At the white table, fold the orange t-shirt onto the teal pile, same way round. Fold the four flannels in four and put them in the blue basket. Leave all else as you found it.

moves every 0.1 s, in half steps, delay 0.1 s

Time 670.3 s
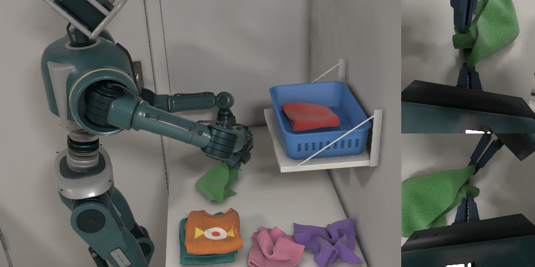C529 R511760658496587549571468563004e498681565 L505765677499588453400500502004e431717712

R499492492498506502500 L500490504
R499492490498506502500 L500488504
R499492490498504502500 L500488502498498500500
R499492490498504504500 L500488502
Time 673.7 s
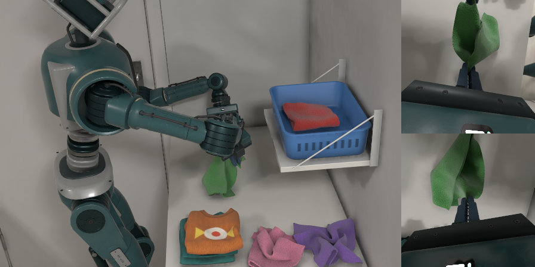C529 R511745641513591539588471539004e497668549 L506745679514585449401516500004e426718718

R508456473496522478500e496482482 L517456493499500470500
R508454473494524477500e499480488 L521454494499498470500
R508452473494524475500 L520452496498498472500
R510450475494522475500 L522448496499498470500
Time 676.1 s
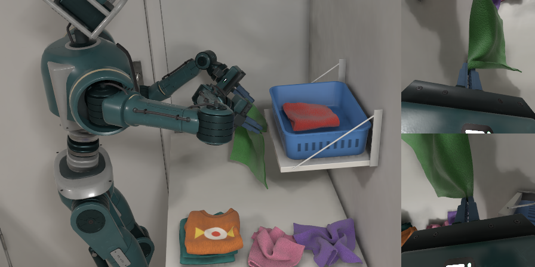C529 R529709626572566519564425519004e496657542 L528709676567559455433574498004e430716717

R471500489500500504500e497492494 L471502491500500504500
R453502484499502508500 L453504486499500506500
R440506479501502510500 L439506481499500510500e470512497
R434514476501500512500 L433514480501500514500e470516495
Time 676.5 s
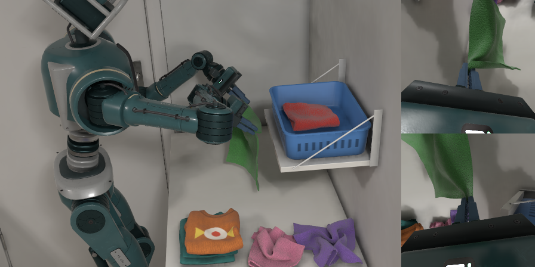C529 R522709624570569519566428519004e495656540 L521709674565561455430572498004e425719717

R440520479499500516500 L437518482501500516500
R457536486498500520500 L457536488502498520500
R480552494498500520500 L480552496504496522500
R506560503500500518500 L506560505507494517500
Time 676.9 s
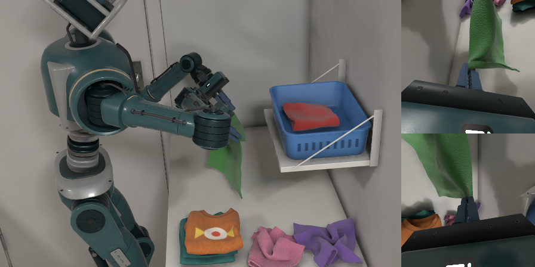C529 R511714620562577519574436519004e493658538 L510715671557569456422563498004e421720716

R519564508501500512500 L519564510509494513500
R527562510501500510500e505516512 L525562512509494509500
R529562511499500508500 L527562512509494509500
R531560511499500508500 L531560515509494509500e513500485
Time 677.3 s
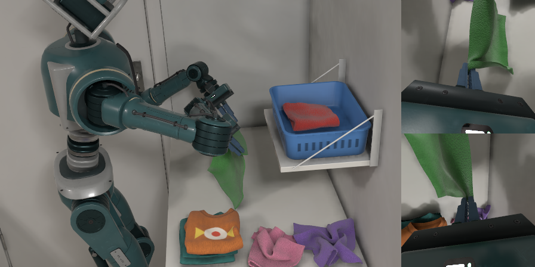C529 R516729622554582519580443519004e494663540 L515729673552577463417555498004e422720715

R531558513499500508500 L533558515507496509500
R535556515501500508500 L535556515507496509500
R537554515501500508500 L535556515509494509500
R537554515499500508500 L537554515509494509500
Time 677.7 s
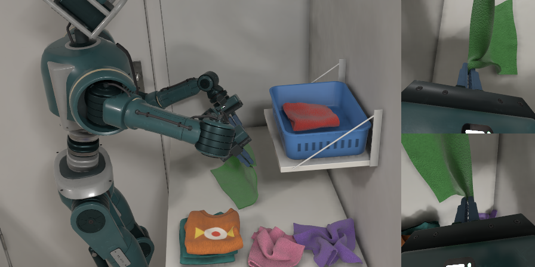C529 R524741625549585519583448519004e495667545 L522741677548582470413550498004e427719713

R537554515499500508500 L537554515507494509500
R537554513499500508500 L537554515507496507500
R539554511499500508500 L537554513508496505500
R539554511497500506500 L539554511508496505500
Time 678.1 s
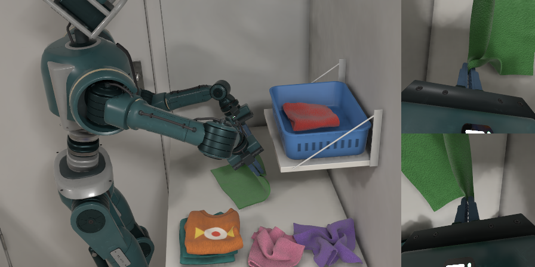C529 R530751628545588518586452519004e497672551 L529752679545586475411546498004e433717710

R539552511498502504500 L539554511508496505500
R537554511498502504500 L537554511508496505500
R539552509498502504500e506518543 L537552511508496505500
R532542507498500504500 L531542509506498505500
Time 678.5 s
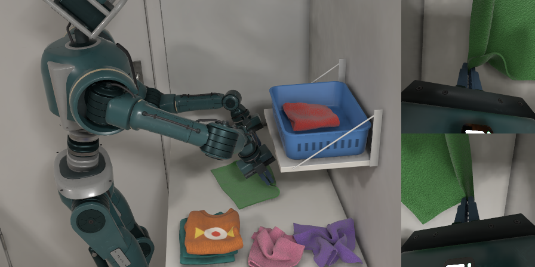C529 R540764630541590516588456519004e498677560 L538764682542589481409542498004e441714705

R524528506498500502500 L522530506504498502500
R510516503 L512514503
hold
L500500500502500502500
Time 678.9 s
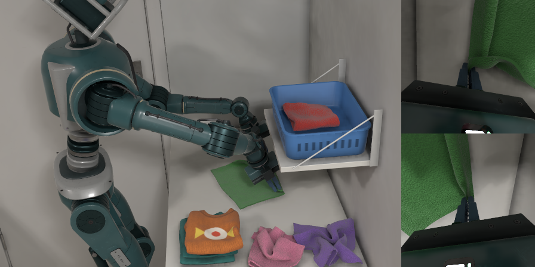C529 R543768631541590515588457520004e498679563 L542768683541589483409542498004e445711703

hold
R500500498500500502500
hold
R502500500
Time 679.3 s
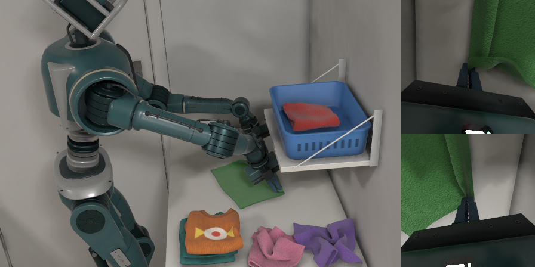C529 R543768631540590515588457520004e498679563 L541768682541590484409541498004e445711702

hold
hold
hold
R508496503500500496500 L501496506500496500500
R517490508501498492500 L503490512500494498500
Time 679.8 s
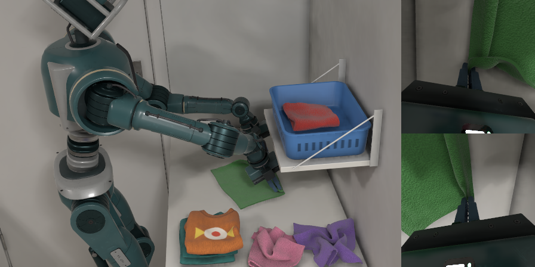C529 R543768631541590515588457520004e498679563 L542768683541590484409541497004e445711703

R531488513499494488500 L504488518500490498500
R541488516499492484500 L506488523500486496500
R547492518500492482500 L508492527500484496500
R545498516500494482500 L506500527500484496500
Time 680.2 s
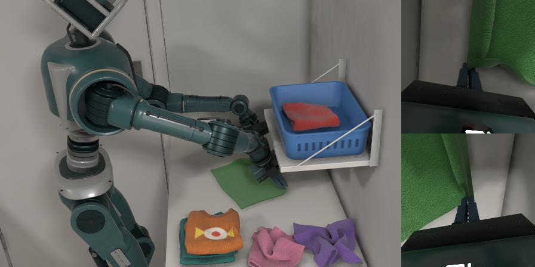C529 R550766634548586517583449523004e499679566 L543766686544589487410543491004e444712704

R543508516501494484500 L506508525500484496500
R541516514503494486500 L504514520501486494500
R533518511503496488500 L505516514502488496500
R522514506501498492500 L501514512502492498500
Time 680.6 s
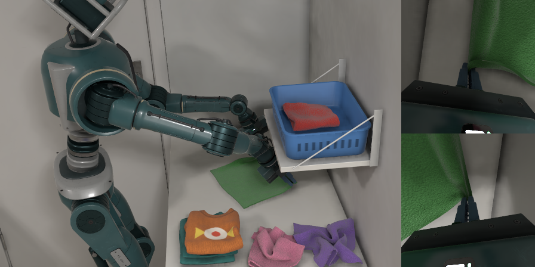C529 R558768638556580521576440526004e498683572 L544768691548587492413546481004e443713704

R512508501 L501506506
L500502504500498500500
hold
hold
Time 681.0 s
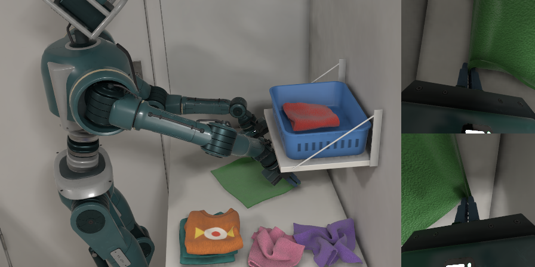C529 R560769639557579522574439527004e497684573 L544769692549587493414546479004e443713704

hold
hold
R501500494500502498522 L500500504502500500522
L500498504
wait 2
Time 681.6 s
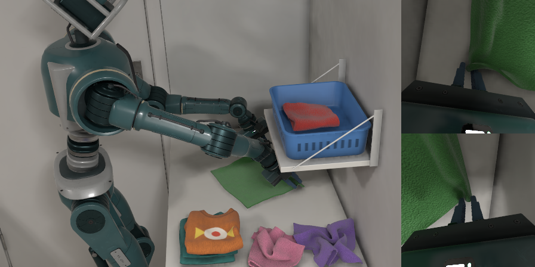C529 R561769638558578521574438526023e497684572 L544769692549587494414547479024e443713704

R500500500
hold
hold
R496484502 L500486496
R492470501498498500500 L497470494
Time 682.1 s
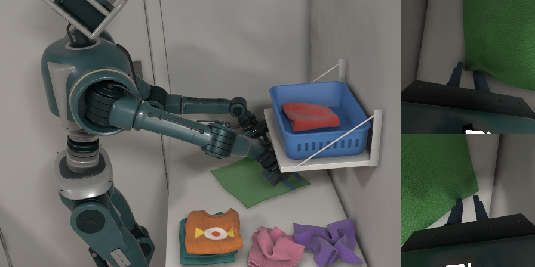C529 R560768638558578521574438526026e497684572 L544768692549587494414547479026e443713704

R478460498500496504500e510468475 L485460487500496498500
R462462499501496508500e509464469 L474462480502494498500
R448474497503496510500 L456478472504492498500
R440492495503494512500 L442492471504490498500e449536492
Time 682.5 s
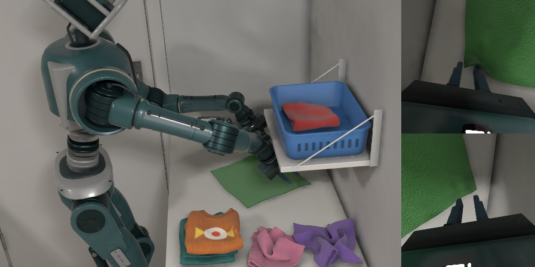C529 R555761638555580523575440528026e499678566 L540761689550587496415548478026e438716705

R440500495503494512500 L435502468504490498500
R440502493503496512500 L435500468504490498500
R438502493503496512500 L435500468504490500500
R438504493503494514500 L435502468502490502500
